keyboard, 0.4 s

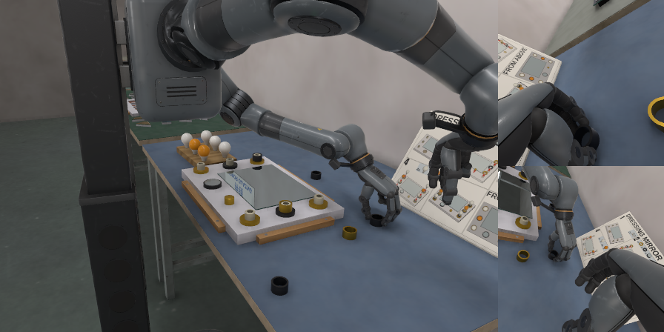R 372 296 655, 0 100 0, 23 0 97, 51, tips 17 13 124, 27 81 125, 6 80 125, -13 40 66. L 346 485 886, 3 100 -2, -81 3 59, 27, tips 17 -23 124, 25 -67 125, 6 -66 125, -13 -40 65. Base. Camera 507, 0 36 93, 100 -1 0

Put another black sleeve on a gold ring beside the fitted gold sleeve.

L> a19 r35 w9 x16 thumb 0 -3 -1 index -1 3 -1 middle 0 2 -1 ring 0 0 -2
